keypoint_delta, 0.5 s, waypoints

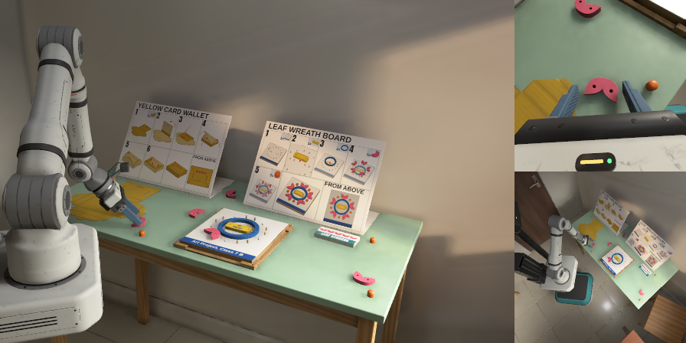R -346 684 1406, 61 77 20, 31 -1 -95, 69. Camera 1488, 1 35 94, 100 -4 0

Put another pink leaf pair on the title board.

R500506501501499499501500499
